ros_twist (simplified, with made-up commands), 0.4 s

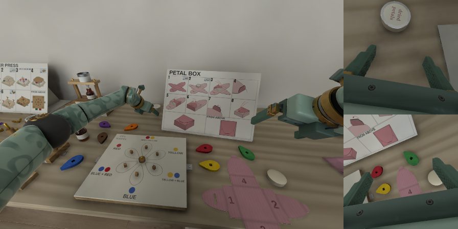R 588 -184 188, 59 18 -79, 0 -98 -22, 110. L 821 312 26, 64 -16 -75, -25 -97 0, 86. Base. Head 15 32. Camera 245 24 402, 82 23 -53, 27 -96 0

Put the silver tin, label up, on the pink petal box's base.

right_twist: {linear: {x: 0.000, y: 0.000, z: 0.000}, angular: {x: 0.00, y: 0.00, z: 0.00}}
right_gripper: {position: 0.110}
left_twist: {linear: {x: 0.005, y: 0.026, z: 0.006}, angular: {x: 0.00, y: 0.00, z: 0.00}}
left_gripper: {position: 0.086}
cmd_vel: {linear: {x: 0.000, y: 0.000}, angular: {z: 0.000}}
head: {pan: 0.00, tilt: 0.00}
